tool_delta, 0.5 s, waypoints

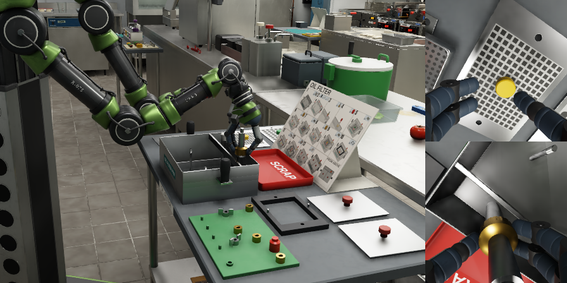R 103 521 1416, -7 100 2, -89 -7 45, 29, tips 0 -23 145, 12 25 146, -12 22 146. L 125 578 1869, 0 100 0, 74 0 67, 36, tips 0 27 145, 12 -26 147, -12 -26 147. Base. Camera 650, 1 33 94, 100 -2 0

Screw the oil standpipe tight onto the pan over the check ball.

R500500500500499516510t500494500i500506500m500506500 L500500500500500500501t500500500i500500500m500500500 B500500500
